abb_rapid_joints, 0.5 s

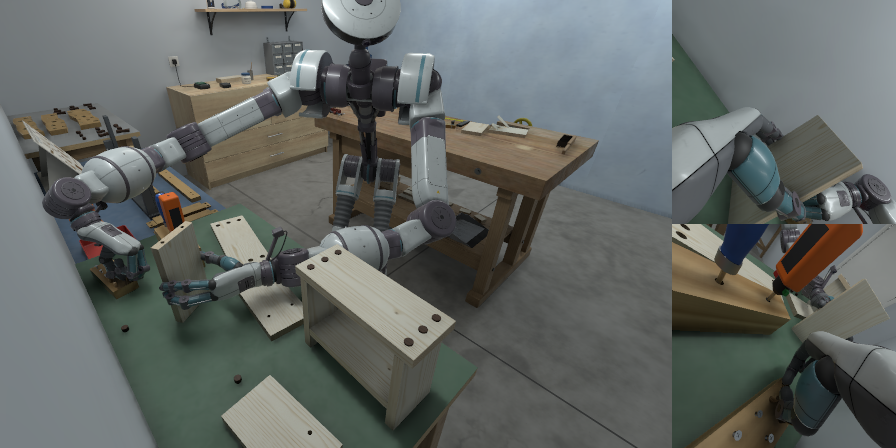R joints 88 47 -49 56 102 -83 -104, 851 -455 28, 27 4 -96, -12 99 0, 0, tips 24 45 133, 27 70 135, 9 54 85. L joints 75 15 -60 76 111 -5 26, 858 -235 120, -1 -100 2, -100 1 -1, 106, tips 22 2 154, 29 -125 155, 5 -124 155. Torso joints 422. Base. Camera 1363 277 646, -81 -24 -53, -28 96 0
T_ROB_R: MoveAbsJ [87.7,47.3,-48.6,55.5,102.5,-83.3,-103.5], vmax, fine, tool0;
T_ROB_R: g_MoveTo 0.0;
T_ROB_R: Set_thumb [23.8,45.2,132.8];
T_ROB_R: Set_index [27.2,69.7,135.0];
T_ROB_R: Set_middle [8.5,54.0,85.1];
T_ROB_L: MoveAbsJ [75.5,14.5,-59.5,76.0,110.8,-5.4,25.5], vmax, fine, tool0;
T_ROB_L: g_MoveTo 106.4;
T_ROB_L: Set_thumb [21.8,2.2,153.9];
T_ROB_L: Set_index [29.5,-125.2,154.9];
T_ROB_L: Set_middle [5.1,-123.9,155.1];
Set_torso [421.7];
Set_base [0.0,0.0,0.0];

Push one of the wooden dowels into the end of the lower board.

T_ROB_R: MoveAbsJ [87.9,47.5,-48.4,56.0,102.4,-83.6,-103.0], vmax, fine, tool0;
T_ROB_R: Set_thumb [24.0,46.6,132.0];
T_ROB_R: Set_index [27.3,69.0,134.6];
T_ROB_R: Set_middle [8.5,54.0,85.0];
T_ROB_L: MoveAbsJ [75.5,14.6,-59.6,76.1,110.8,-5.3,25.6], vmax, fine, tool0;
T_ROB_L: g_MoveTo 91.9;
T_ROB_L: Set_thumb [24.9,-41.8,152.8];
T_ROB_L: Set_index [29.3,-101.1,158.9];
T_ROB_L: Set_middle [6.1,-106.9,155.4];
Set_base [0.1,0.1,0.0];
